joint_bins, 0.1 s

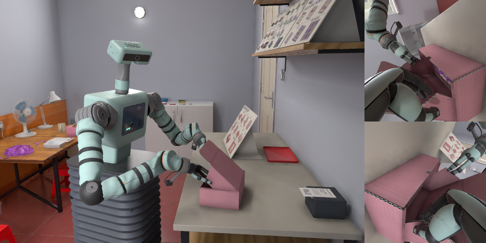R joints 29 40 -34 120 41 -50 -37, 512 -91 104, 86 1 -51, 0 100 1, 0, tips 12 26 103, 17 35 103, 4 40 101. L joints 19 38 -25 132 44 -61 -38, 468 119 126, 86 4 -52, -4 100 0, 23, tips 13 -19 103, 18 -54 105, 3 -56 103. Torso joints 225. Base. Camera 847 -1133 573, -39 90 -20, 92 40 -2

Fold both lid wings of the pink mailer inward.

128 128 128 128 128 128 128 0 128 128 128 128 128 128 128 128 128 122 138 136 131 138 134 124 132 128 128 128 128 128 128 128 128 128 128 128 128 128
